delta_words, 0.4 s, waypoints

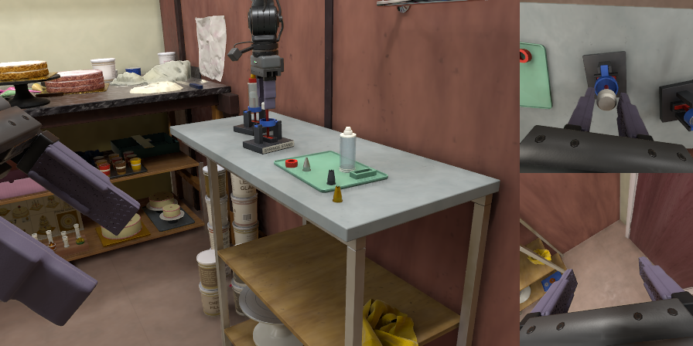R -109 126 242, 73 68 2, 4 -2 -100, 94. L 9 207 1159, 0 100 0, -34 0 94, 36. Base. Camera 330, -1 33 94, 100 4 0

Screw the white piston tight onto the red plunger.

R right 0 L right 1 ccw 39 close 1 B500500500
